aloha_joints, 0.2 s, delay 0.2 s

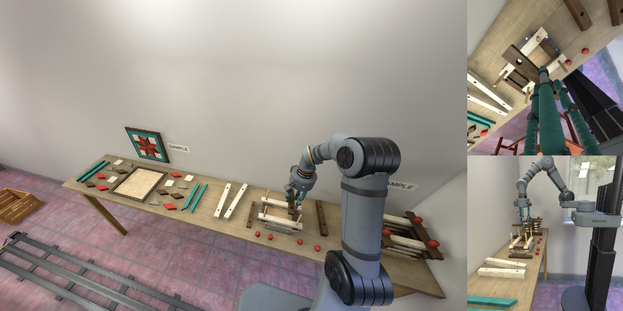R joints 23 -39 27 110 -14 51 3, 538 30 200, 0 -1 -100, 0 -100 1, 40. Torso joints 873. Base. Camera 22 192 868, 74 21 -64, 27 -96 0
[0.409, -0.683, 0.471, 1.914, -0.239, 0.884, 0.048, 0.31, 0.873, 0.000, 0.000, 0.000]

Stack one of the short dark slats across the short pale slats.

[0.476, -0.655, 0.477, 1.933, -0.231, 0.853, -0.038, 0.24, 0.873, 0.000, 0.000, 0.000]
